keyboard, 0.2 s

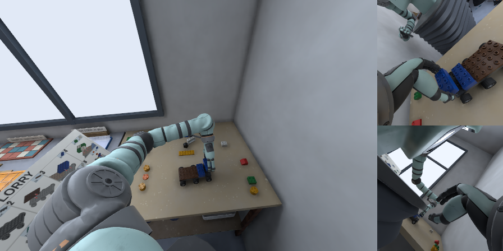R 182 466 -29, -44 50 74, -25 -87 43, 35, tips 13 16 104, 18 63 106, 4 64 105. L 67 538 366, 0 100 0, -21 0 98, 58, tips 13 -4 104, 20 -75 105, 6 -76 105. Base. Head 40 35. Camera 622, -3 63 78, 100 5 0

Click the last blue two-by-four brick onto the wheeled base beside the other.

R> x1 L> a3 f5 s2 e2 x15
